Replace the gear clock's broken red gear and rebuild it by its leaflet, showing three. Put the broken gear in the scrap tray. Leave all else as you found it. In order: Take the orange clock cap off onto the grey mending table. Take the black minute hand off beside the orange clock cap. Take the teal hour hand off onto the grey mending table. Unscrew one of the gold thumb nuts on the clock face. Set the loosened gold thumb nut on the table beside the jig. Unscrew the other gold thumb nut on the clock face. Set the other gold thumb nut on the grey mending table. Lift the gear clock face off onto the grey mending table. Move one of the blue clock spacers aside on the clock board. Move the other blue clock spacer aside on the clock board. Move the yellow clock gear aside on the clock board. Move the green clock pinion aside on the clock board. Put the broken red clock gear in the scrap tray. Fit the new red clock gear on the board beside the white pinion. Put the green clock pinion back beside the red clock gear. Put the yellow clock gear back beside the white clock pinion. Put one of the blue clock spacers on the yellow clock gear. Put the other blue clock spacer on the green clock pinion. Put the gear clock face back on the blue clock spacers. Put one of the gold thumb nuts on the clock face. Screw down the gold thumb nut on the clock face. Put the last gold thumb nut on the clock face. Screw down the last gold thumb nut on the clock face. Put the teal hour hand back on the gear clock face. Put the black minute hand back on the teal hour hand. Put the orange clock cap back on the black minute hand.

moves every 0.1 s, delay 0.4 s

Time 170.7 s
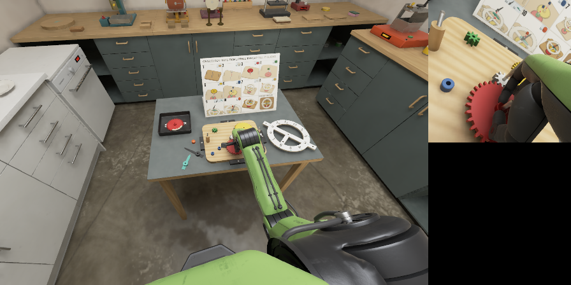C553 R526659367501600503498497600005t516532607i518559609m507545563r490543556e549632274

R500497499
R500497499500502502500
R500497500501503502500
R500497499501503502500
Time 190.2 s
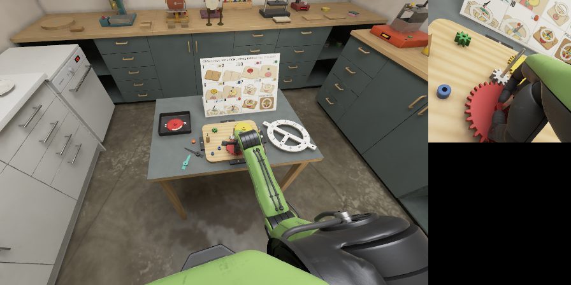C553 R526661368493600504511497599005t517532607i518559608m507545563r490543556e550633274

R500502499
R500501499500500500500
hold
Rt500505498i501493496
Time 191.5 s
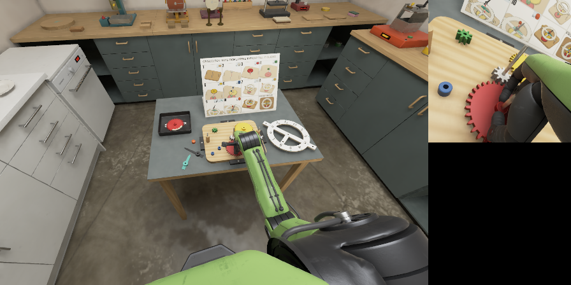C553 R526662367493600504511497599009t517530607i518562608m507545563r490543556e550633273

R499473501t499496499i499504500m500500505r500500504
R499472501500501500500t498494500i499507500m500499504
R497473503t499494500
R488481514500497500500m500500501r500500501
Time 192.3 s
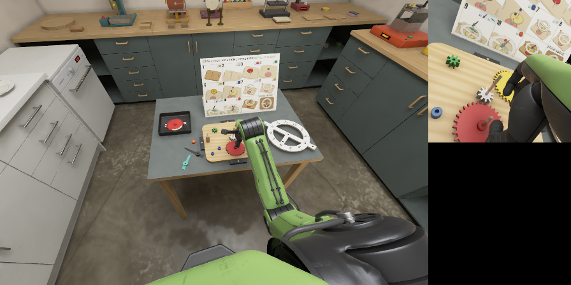C553 R526644368493600505514496599026t516518607i516576607m507543573r490540565e550630280

R474523531499488497500
R476521527499489497500
R480518523500491497500
R486514517500494498500
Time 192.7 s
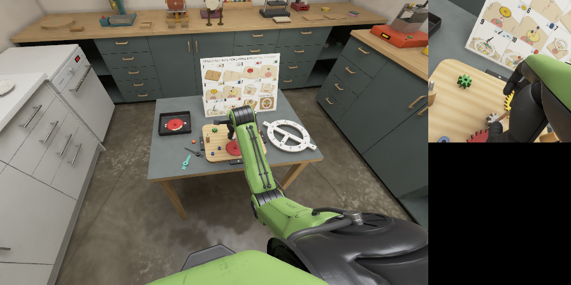C553 R516644379495600502501498600028t516517607i516577607m506544574r490541566e540626290

R491509512500496499500
R495504506
hold
hold
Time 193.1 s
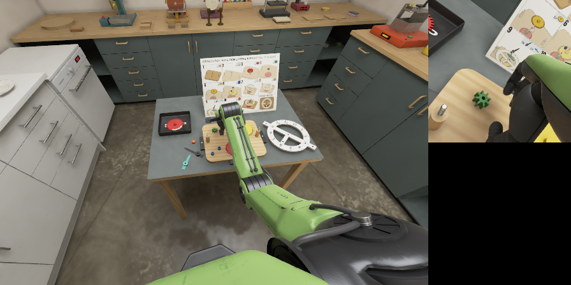C553 R506653391499600500485500599028t516517607i516577607m506544574r490541566e532620298

hold
hold
hold
hold
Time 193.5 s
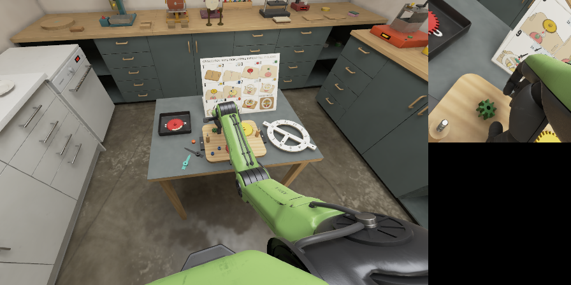C553 R504655394500600500482500598028t516517607i516577607m506544574r490541566e530618301

hold
R498506500500499500500
R496511501
R495515502500498500500
R496515502t501505500i501496500
R497513501i501495500
R499510500t501505500
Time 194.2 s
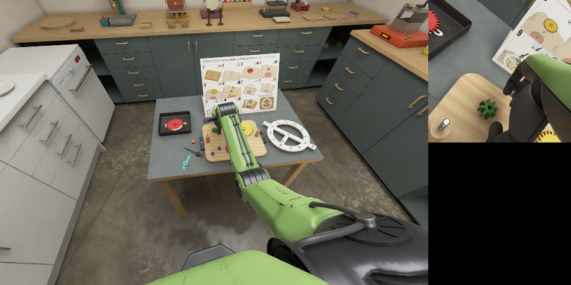C553 R503657394500600500481500598028t516517607i516577607m506544574r490541566e530618301

R500505500i500495500
Ri500495500
Ri500495500
R500500500t499496500i500495500
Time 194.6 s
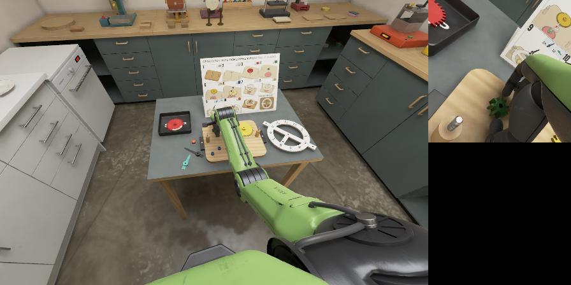C553 R502662395500600500480500598022t517521607i517573607m506544574r490541566e529617301

Ri500495500
Ri500495500
Ri501495500
Ri501495500
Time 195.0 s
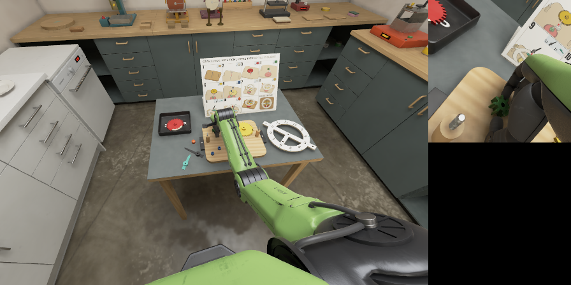C553 R502663395500600500480500598018t517523607i517567608m506544574r490541566e529617301

Ri501495500
Ri500495500
Ri500495500
Ri500495500
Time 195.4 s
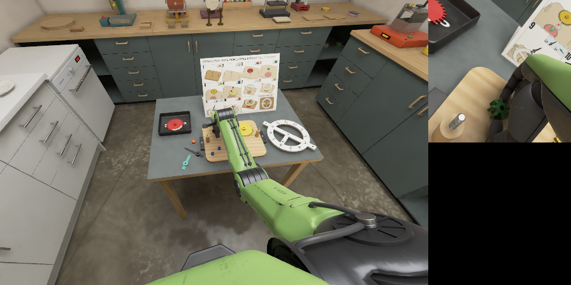C553 R502664395500600500480500598018t516519607i518561608m507544574r490541566e529617301

Rt500503499i500499499
Rt501506498i501497497m500500498r500500498
Rt501509497i502494495m500500497r500500497
Rm500500497
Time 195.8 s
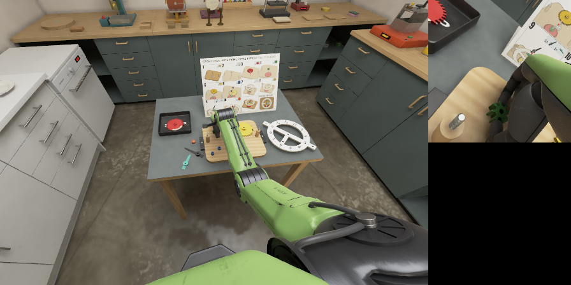C553 R502663395500600500480500598016t516519607i518556608m507544574r490541566e529617301

Rt499501499i500495497m500500497r500500497
R500497500t499499499i500494497m500500497r500500497
R500493500m500500497
R501487499m500500497r500500497
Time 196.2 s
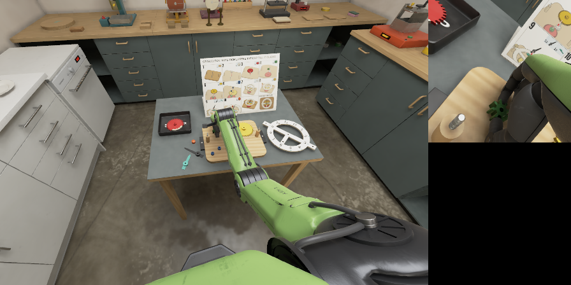C553 R502663395500600500480500598014t517523607i519559609m507544572r490541564e529617301

R504483495500501500500t499502499m500500497r500501498
R511481487501503500500
R519481479501504500500i501495497m500501498r500501498
R526481471500506500500r500501498
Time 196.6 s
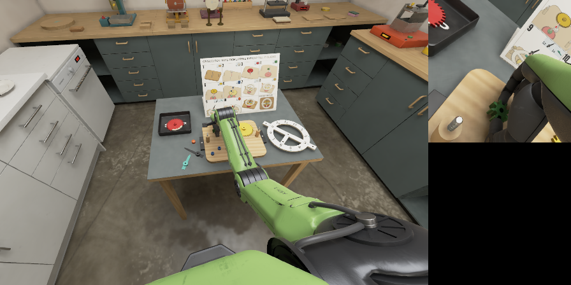C553 R502662395500600500480500598015t517521607i518557608m507544568r490541561e529617301

R529480467500508500500t500503499i501494497m500501498
R531481465500509500500t500504498i501493496r500501499
R530483465501509500500t500505498
R528491468500509500500t500506497i502492495m500500499r500501499
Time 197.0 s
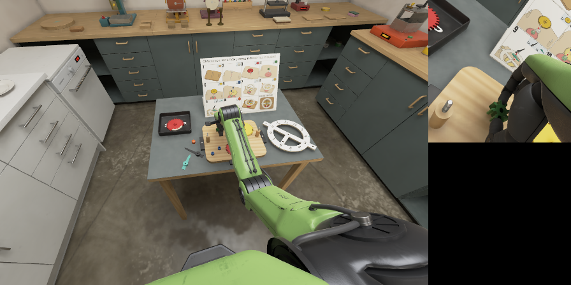C553 R508654389500600501484499599015t517521607i519557608m507544565r490542558e532621297

R524500473499508500500i502491495
R518507481499506500500
R511509488t499502498i502491495
R505506495t498500498i501493496
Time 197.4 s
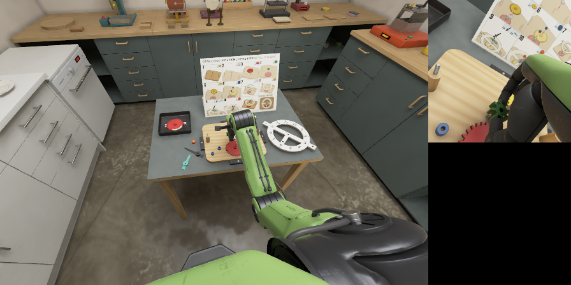C553 R520646375500600503497497600015t517522607i518558609m507545563r490543557e542628287

Rt498499499i500494497m500500501
Rr500499501
R500500500i501495497m500500502
R500500500500500500500
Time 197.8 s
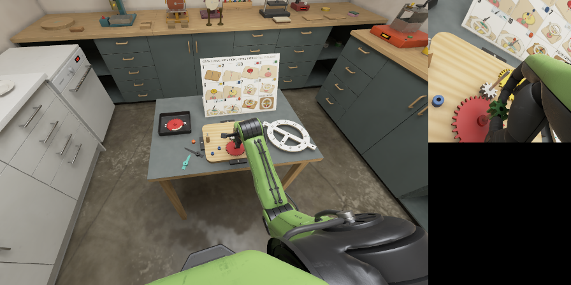C553 R526649367500600502504498600014t517523607i519559609m507545563r490543556e549631279

R500501502
R500502504t500502499
R499503505
R499504503
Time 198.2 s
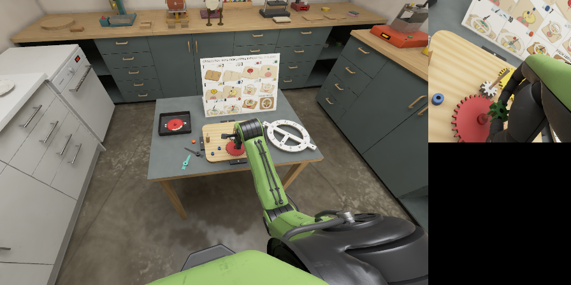C553 R527649367500600502504498600015t516521607i518557608m507545564r490542557e549631279

R500506501
R500506500
Rr500500501
hold
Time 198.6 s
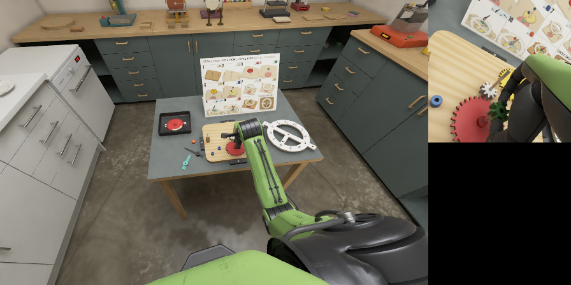C553 R526650369500600502504498600016t516521607i519557608m507545565r490542557e549631279

hold
R500505499
R500510499500499500500
R500515499
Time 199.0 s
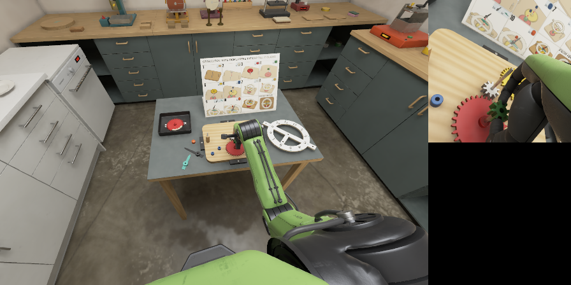C553 R526652369500600502504498600015t516521607i519558608m507545565r490542557e549631279

R500517500500499500500
R500514499t501503499i501493497m500500499r500500499
R500510499t501502499i501494498
Rt500501499i500495498
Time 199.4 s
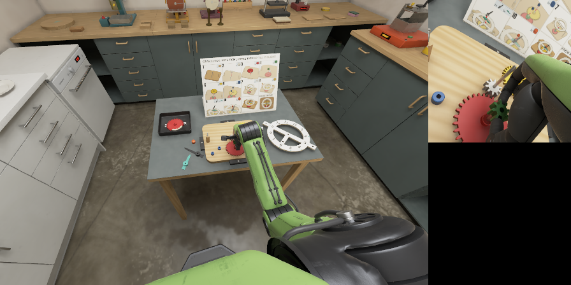C553 R526654369500600502503498600015t516521607i519558608m507545565r490542558e549631278

Ri501495497
Ri501494497
Rt500502499
Ri501495497
